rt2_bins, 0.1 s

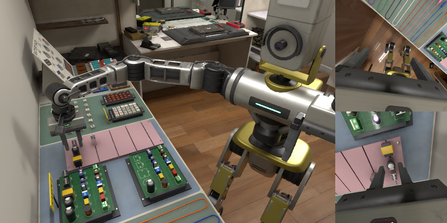R 488 -505 56, 0 0 -100, 91 -42 0, 35. L 361 180 327, 0 0 -100, 0 -100 0, 110. Base. Camera 742 162 639, -62 -54 -57, -66 75 0

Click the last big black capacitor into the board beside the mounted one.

0 128 128 122 128 128 128 173 128 128 128 128 128 128 0 128 128 128
